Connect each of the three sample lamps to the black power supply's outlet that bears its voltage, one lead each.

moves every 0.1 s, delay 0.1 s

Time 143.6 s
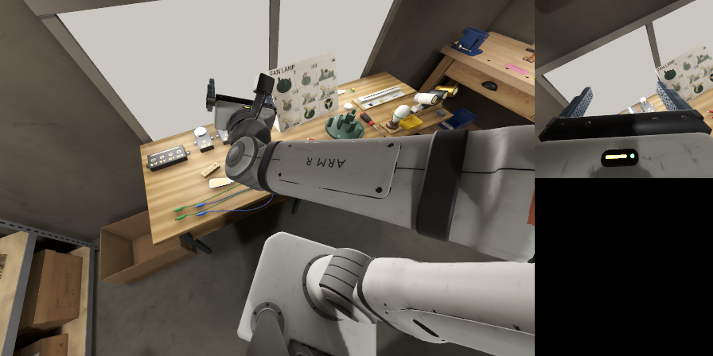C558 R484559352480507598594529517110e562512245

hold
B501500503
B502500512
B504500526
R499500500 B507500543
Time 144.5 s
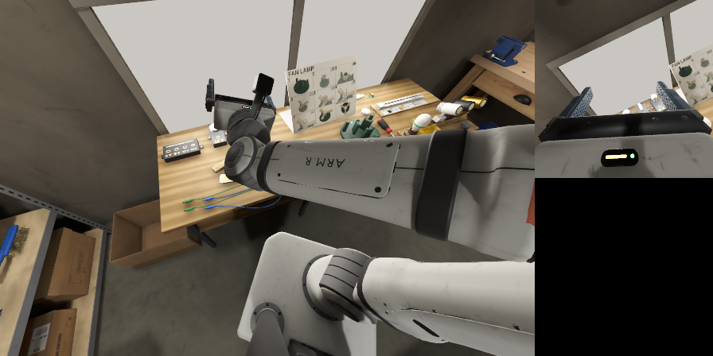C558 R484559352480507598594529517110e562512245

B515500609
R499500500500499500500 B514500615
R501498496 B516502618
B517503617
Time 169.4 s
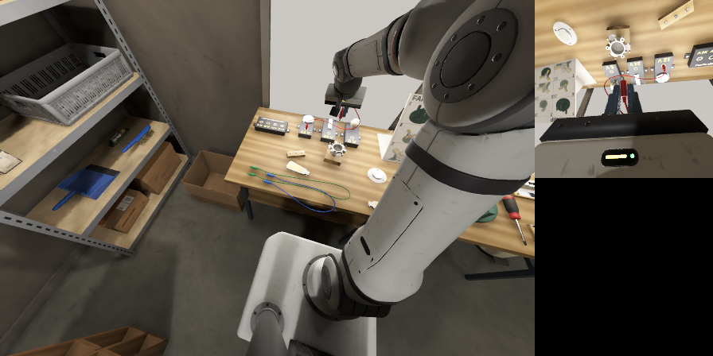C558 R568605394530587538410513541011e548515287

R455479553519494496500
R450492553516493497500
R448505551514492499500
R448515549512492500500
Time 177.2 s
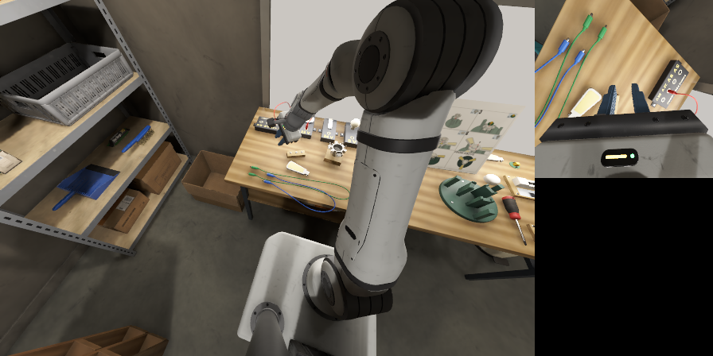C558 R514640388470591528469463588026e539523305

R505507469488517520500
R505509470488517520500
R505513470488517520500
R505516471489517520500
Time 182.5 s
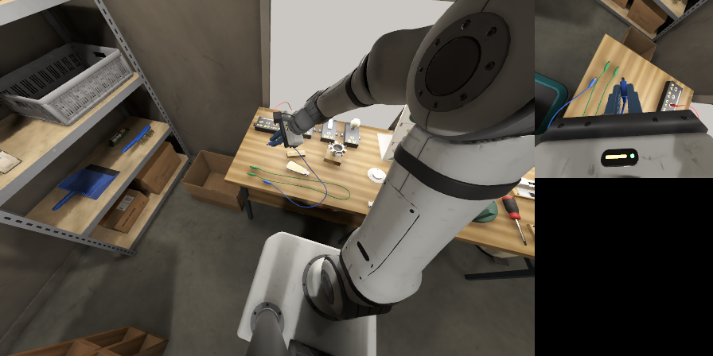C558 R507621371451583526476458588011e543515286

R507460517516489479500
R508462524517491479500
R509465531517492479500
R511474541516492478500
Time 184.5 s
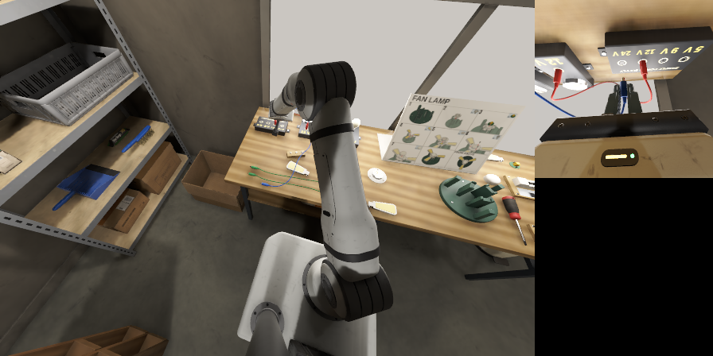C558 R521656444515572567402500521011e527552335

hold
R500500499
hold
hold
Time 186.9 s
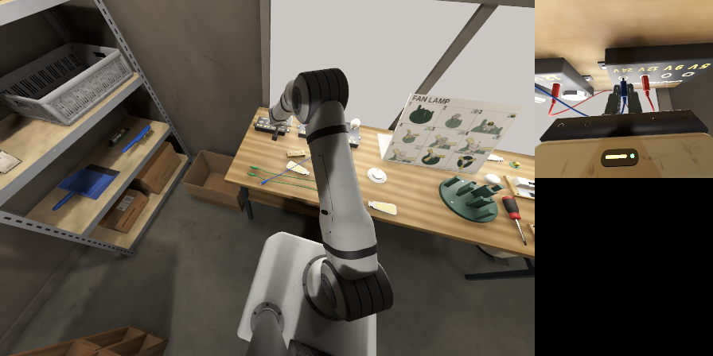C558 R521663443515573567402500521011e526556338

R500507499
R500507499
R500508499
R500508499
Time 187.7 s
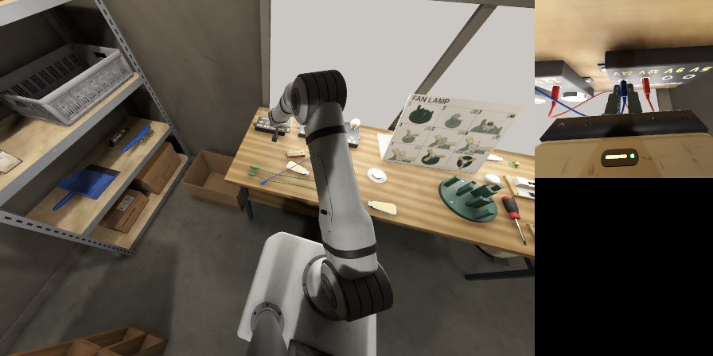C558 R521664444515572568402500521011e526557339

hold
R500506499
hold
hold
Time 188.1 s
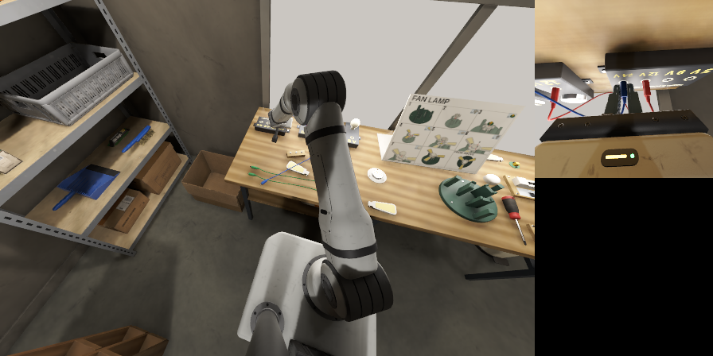C558 R521665444515572568402500521011e526558339

R500502499
R500499499
R500498499
hold
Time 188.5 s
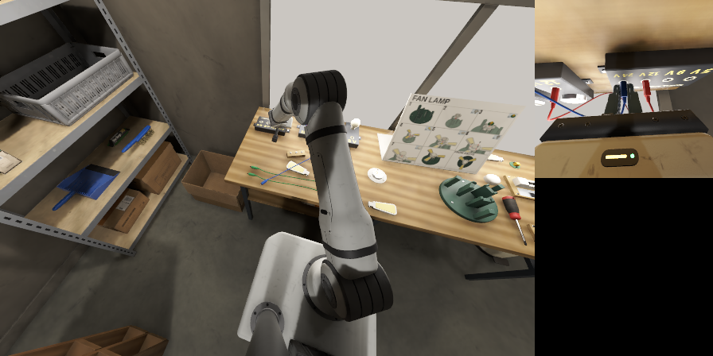C558 R521665443515573567402500521011e526557338

hold
R500498499500500500515
hold
hold
hold
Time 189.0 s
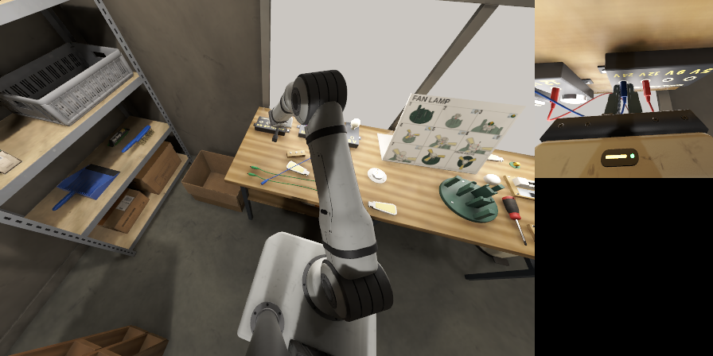C558 R521665443515573567402500521011e526557338

hold
hold
R499498498
R498493493
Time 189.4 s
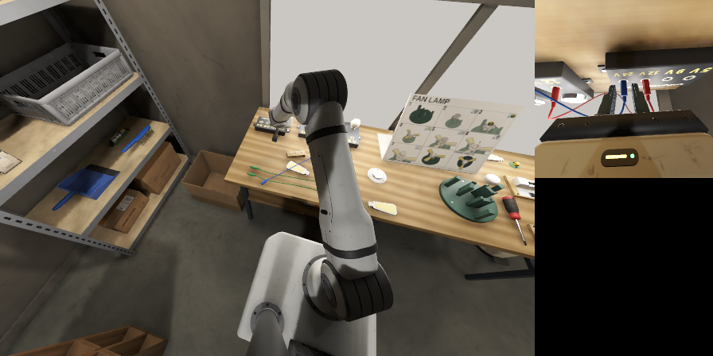C558 R521665443515573567402500521026e526557338

R497485486499500500500
R496473479
R495462474500500499500
R495455468499506499500
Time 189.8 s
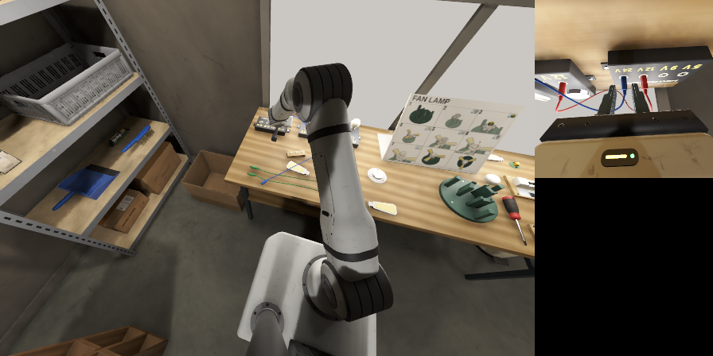C558 R520659438515573566402500521026e526551334

R497454461495513498500
R498463453489517499500
R498476445483517501500
R497490443479516504500
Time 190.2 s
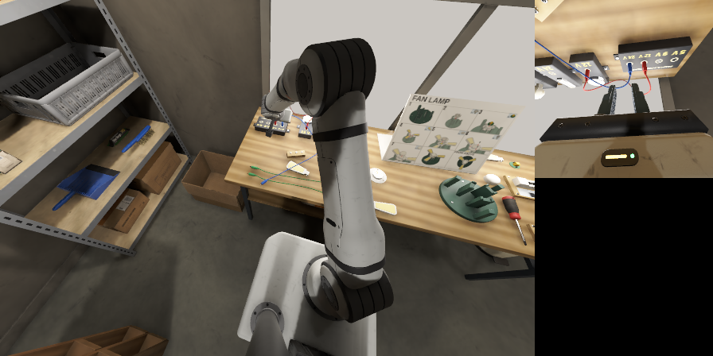C558 R519641424525576560406503534026e525537321

R496498445476515507500
R495503450475513510500
R494506454474511513500
R494508458475510515500
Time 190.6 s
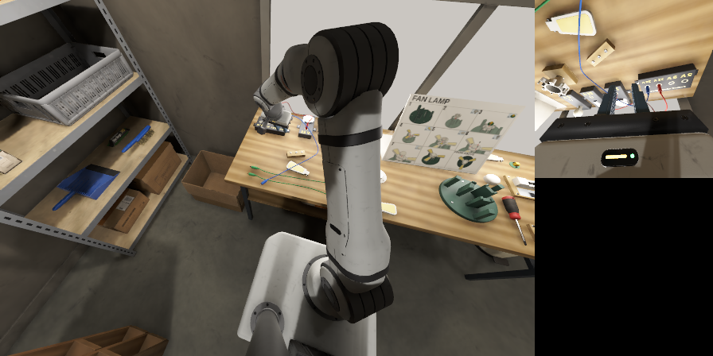C558 R517639403527592529414509551026e526531313

R493510461476509516500
R492511464477508518500
R492512466478508519500
R492513469479508520500
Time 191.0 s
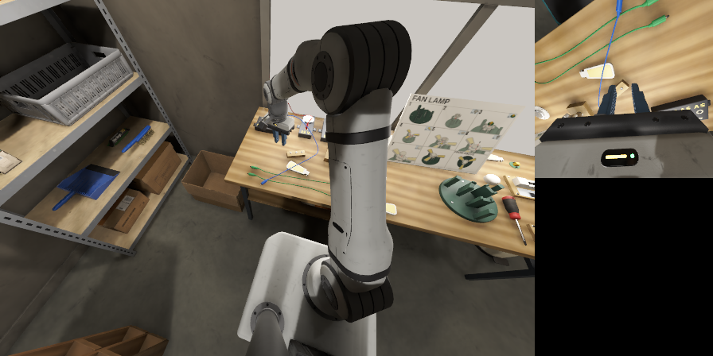C558 R515643387508600496419509558026e530531315

R492514471480508521500
R491516473480508522500
R491517475481508522500
R490519478482509521500
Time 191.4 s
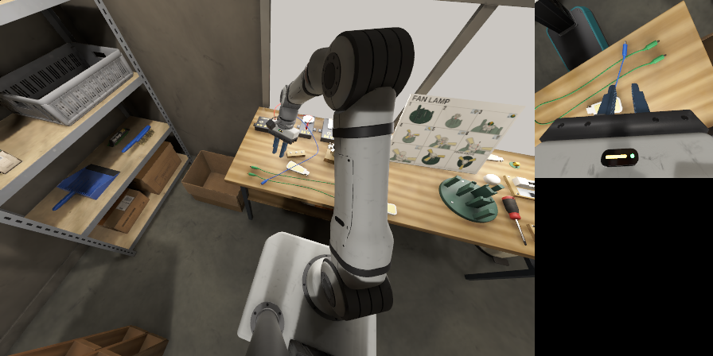C558 R512648375479593470424504565026e535535321

R490520482484509521500
R491521486487508518500
R492520490489507514500
R494518492492504508500
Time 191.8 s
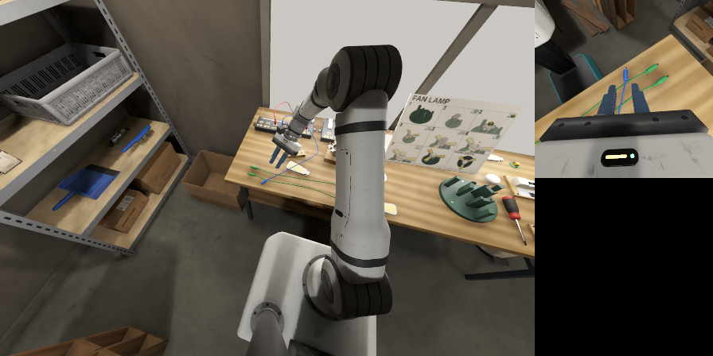C558 R508657367451575455432499573026e540544330

R496516495495501504500
R498510497
hold
hold
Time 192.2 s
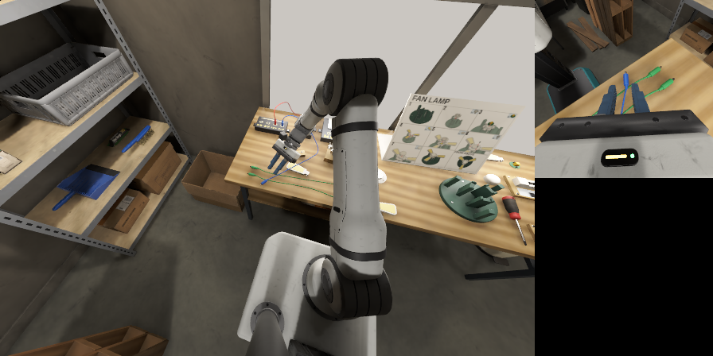C558 R506663365444567451434500575026e541550336

hold
hold
R498502498500500499491
R495505496
R490507493500501500500
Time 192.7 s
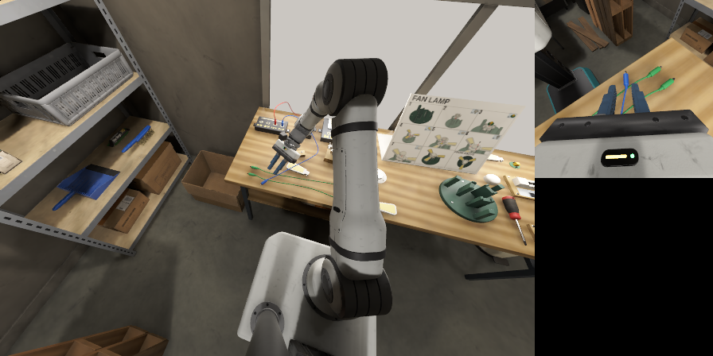C558 R506663364445568451434500575026e541550336

R487508490500502500500
R485510489
R486513490500502500500
R490516493
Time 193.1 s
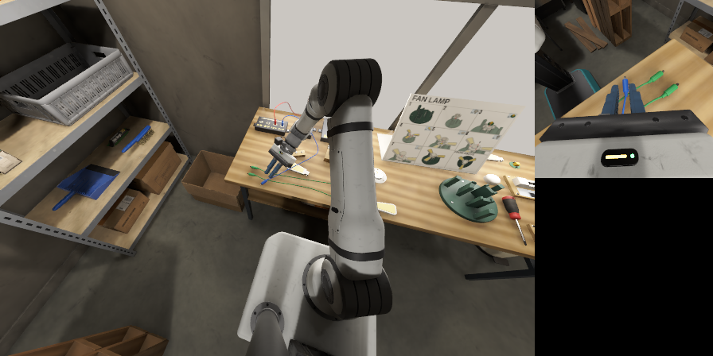C558 R501667361444568452435500576017e538551336

R494517495
R496515497
R497512498
R499508499
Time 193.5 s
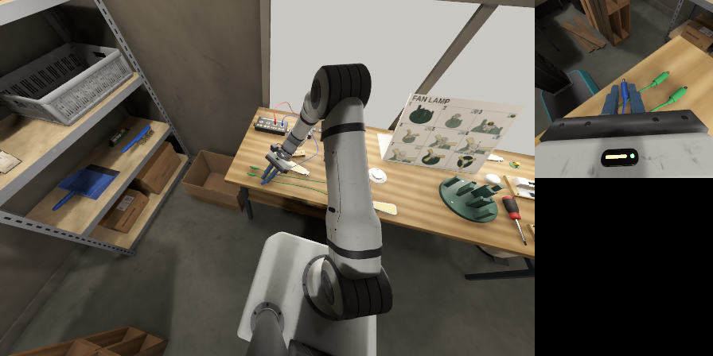C558 R498673359444567453436500577017e536554338

R500504499
hold
hold
hold
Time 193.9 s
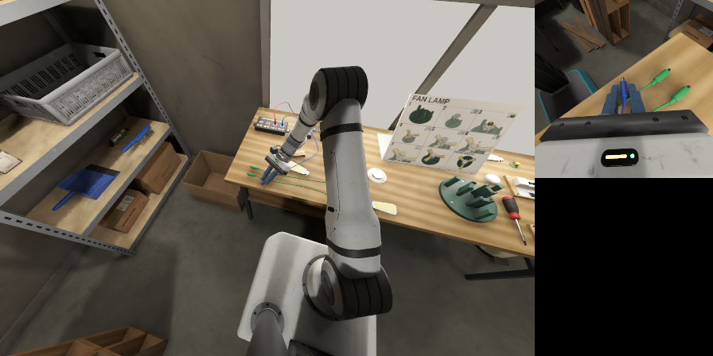C558 R498675359443567453436500577017e536555339

R500502499500500499483
hold
hold
hold
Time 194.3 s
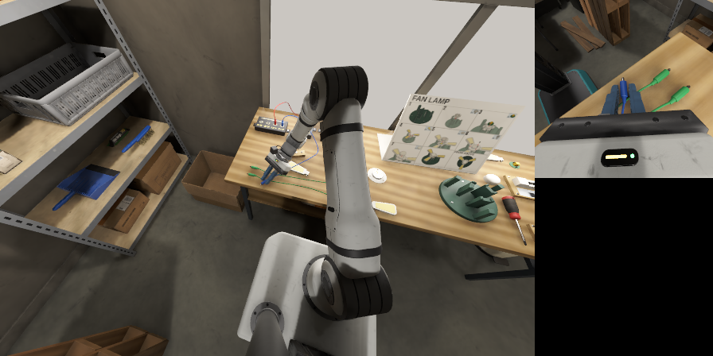C558 R498675359443568453436500577014e536555339

hold
hold
hold
hold
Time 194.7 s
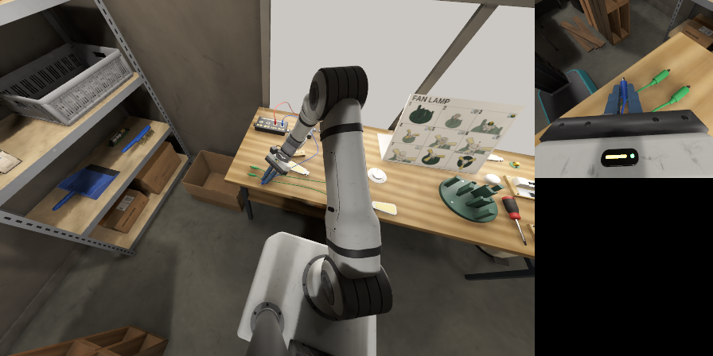C558 R498675359443568453436500577011e536555339

R501493499
R503481500
R504464502501500501500
R505451505504502504500
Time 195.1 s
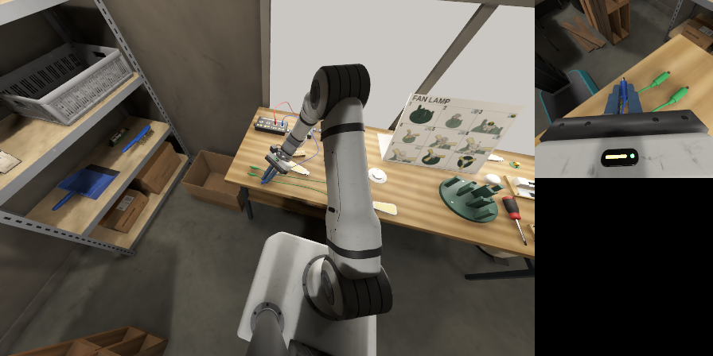C558 R498672358444568453436500577011e536553337

R506438508510504507500
R507431509516506509500
R507427511520507509500
R508428513522508508500
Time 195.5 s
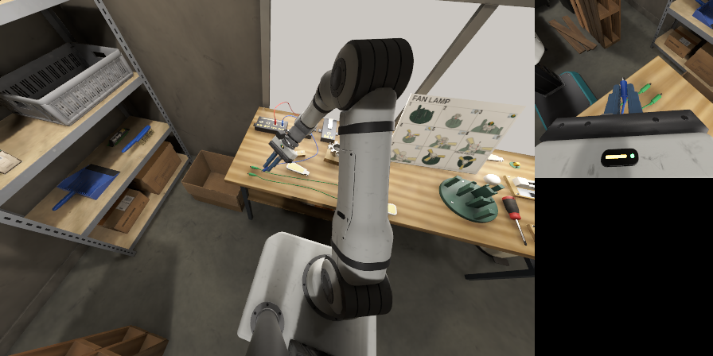C558 R501649361436569465441485579011e541536323

R512430518524508506500
R516433522526509503500
R521439528527509500500
R526446533527509497500
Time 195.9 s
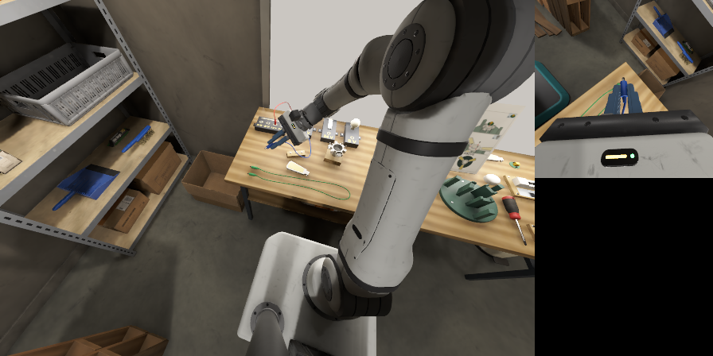C558 R505621368428570496451455575011e546520299

R532454540526509493500
R536462545525509490500
R540472549524509487500
R543481551522509484500
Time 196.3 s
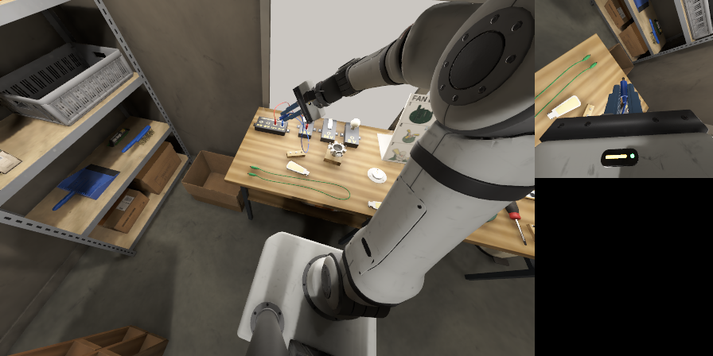C558 R518601383436571530455434560011e549515285

R545489553520509481500
R546496553518509479500
R548502554515508477500
R550506553511508475500
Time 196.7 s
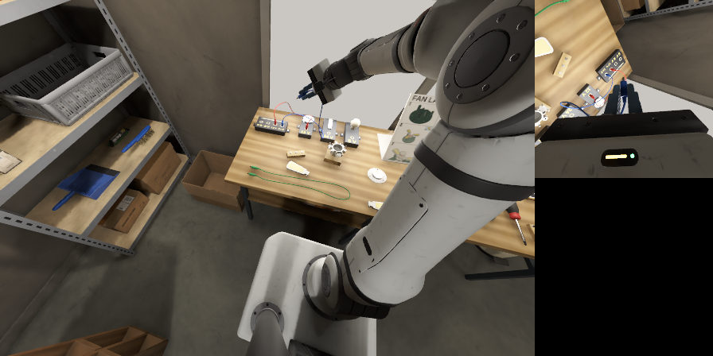C558 R536595404459572556444431546011e550515286

R549509552508509474500
R547512548506509475500
R544515542503507477500
R541519536500506479500
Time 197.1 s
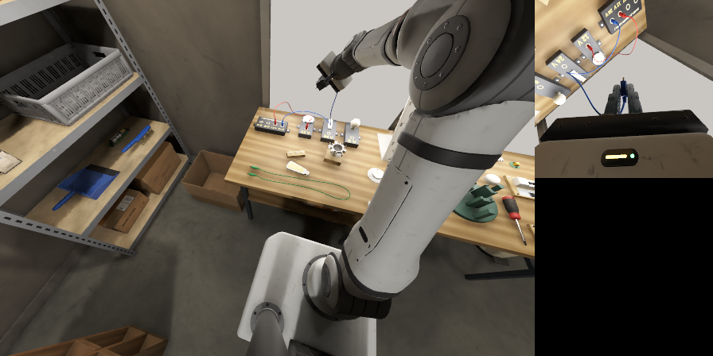C558 R555597424490573568428447546011e551520298

R538525531498506481500
R536532526497507481500
R534542520496507482500
R531550513494506482500
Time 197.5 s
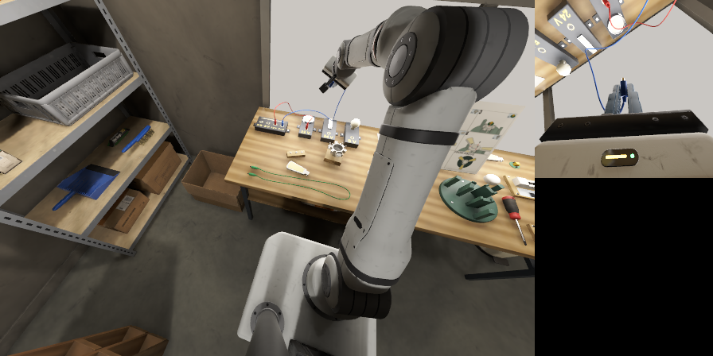C558 R570606437514573566421468552011e552528312

R525560503492506482500
R520567494491506483500
R512570486493504487500
R506568481496503492500
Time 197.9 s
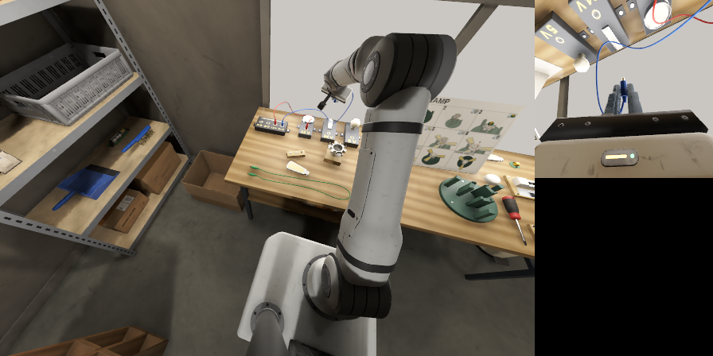C558 R581628439536574557420492560011e552538325

R502558480498501496500
R500546483
R499532488
R499521492
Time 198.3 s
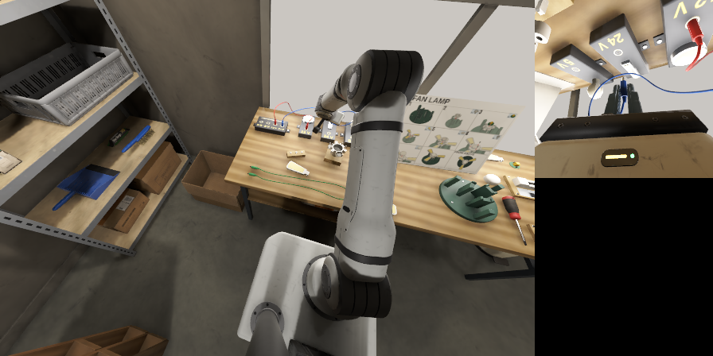C558 R582652432542574553421501562011e551546332

R499510496
R500504498
hold
hold
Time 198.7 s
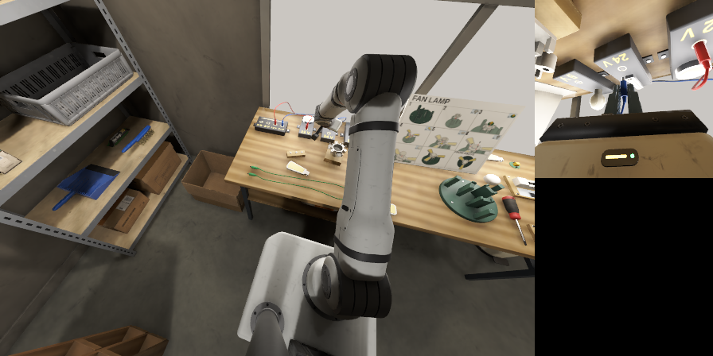C558 R582658430542574553421501562011e551548334

hold
hold
hold
hold
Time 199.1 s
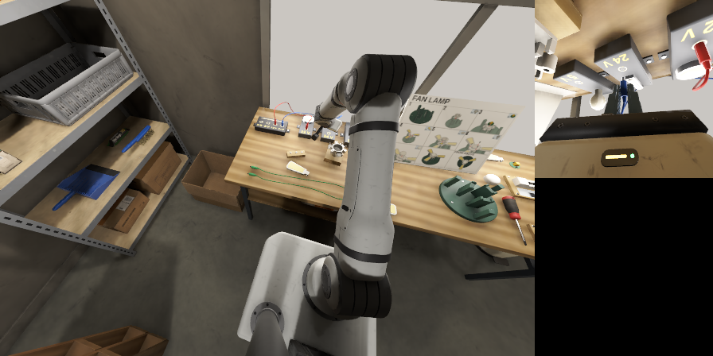C558 R582658430542574553421501562011e551548334

hold
R500502500
R501504501
R501505501
R501505500
R500505500
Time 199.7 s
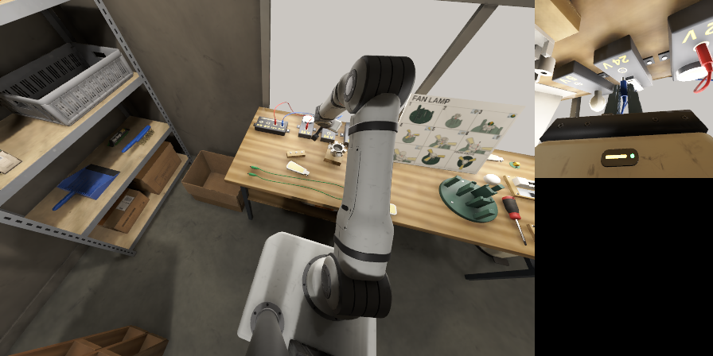C558 R582659430542574552421501562011e551549335

R500505500
R500505500
R500505500
R500505500
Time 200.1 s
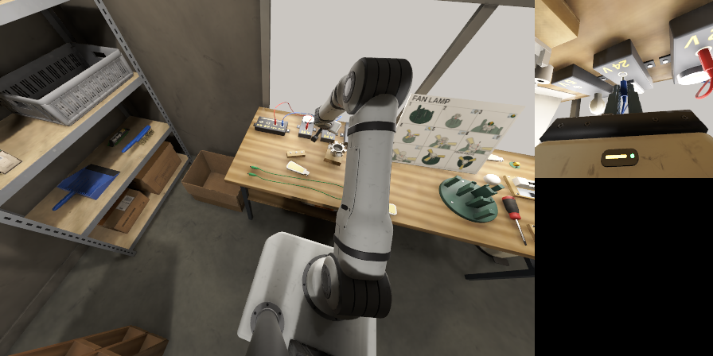C558 R582662430542574552421501562011e552550336

R500505500
R500505499
R500506500
R500507500500500500500
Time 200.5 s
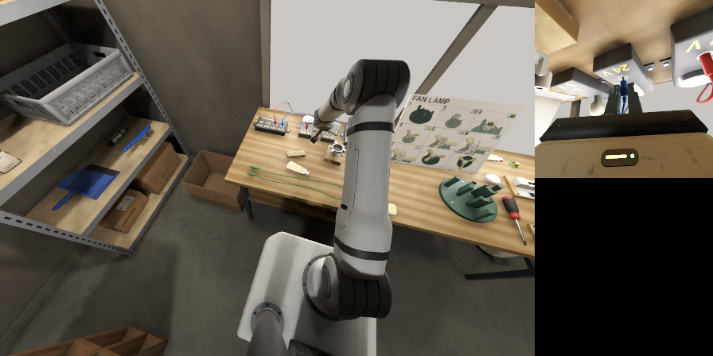C558 R582663430542574553421501562011e552551337

R500507500
R500508500
R500508500
R500509500
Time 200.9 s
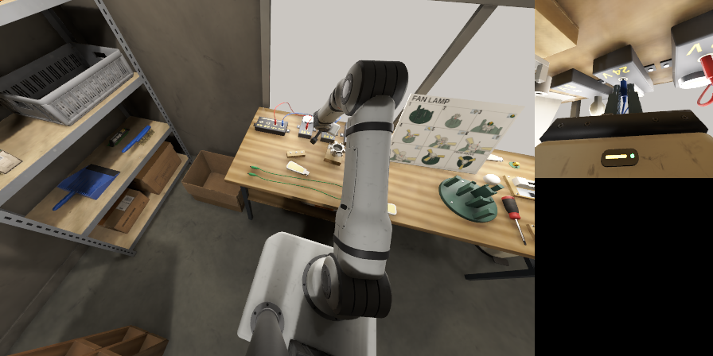C558 R582664430543573553422501562011e552552337

R500509500
R500510500
hold
R500507500
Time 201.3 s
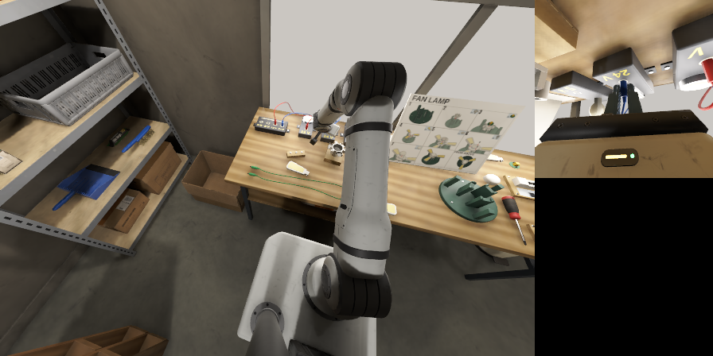C558 R582665430543573553422501562011e551552338

hold
hold
R500502500
R500499500
R500498500
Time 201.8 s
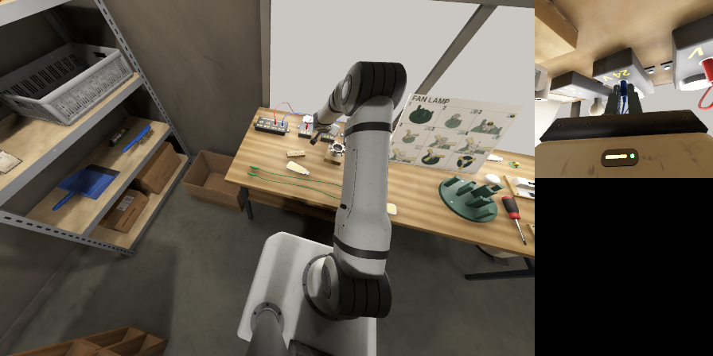C558 R582665430543573553422501562011e551552338

hold
hold
R500498500500500500515
hold
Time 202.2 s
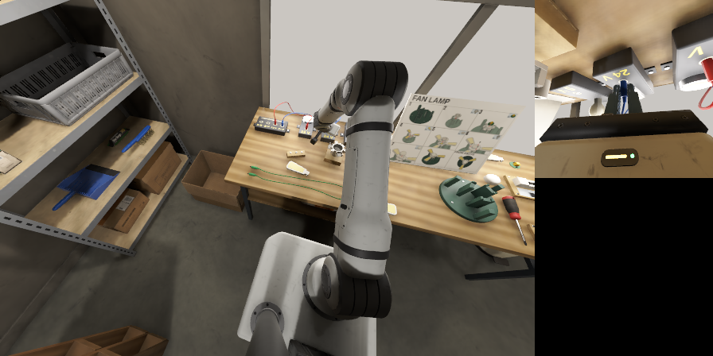C558 R582665430542574552421501562011e552552337

hold
hold
R499499499
R495493494
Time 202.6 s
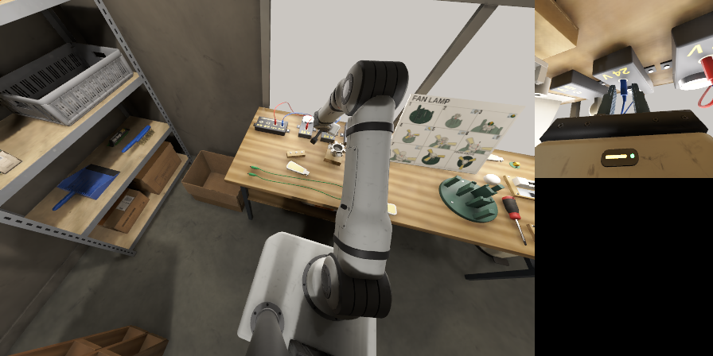C558 R582664430542574553421501562026e552552337

R491485489500499500500
R487473484501498500500
R483464480
R478456476501504504500
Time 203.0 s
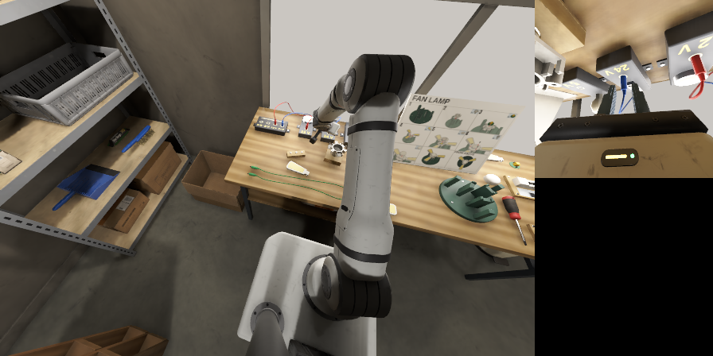C558 R579659426541574553421500561026e550546333

R472456473500509508500
R465466470497513513500
R460479468494514516500
R457489469492514519500
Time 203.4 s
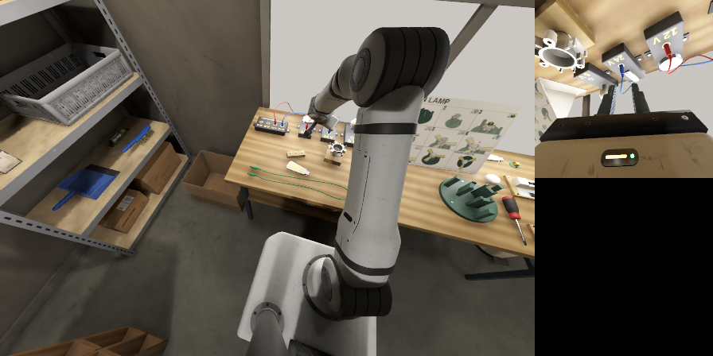C558 R568642416539577550427493568026e545533319

R456495470491514521500
R457499471490513523500
R458501473490512524500
R459502475491512525500
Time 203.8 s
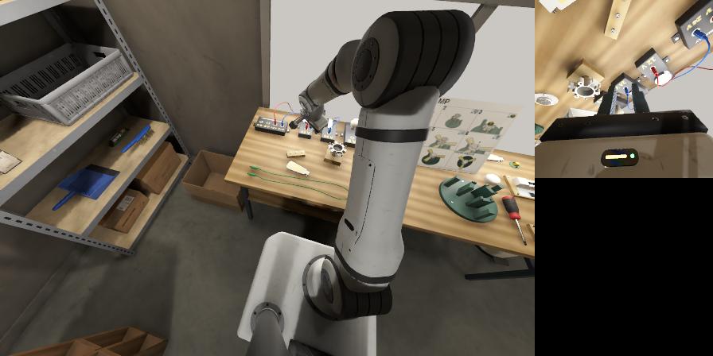C558 R551639404524591535445484582026e542527311

R460503476491511526500
R461504478491511527500
R463504479492510527500
R463506480492510527500
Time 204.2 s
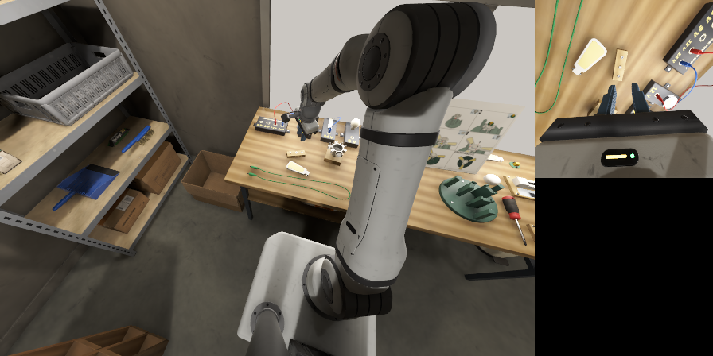C558 R536640395497598522465478591026e542525308

R464506480493510527500
R464507481493511527500
R464508482493512527500
R463511482493513526500
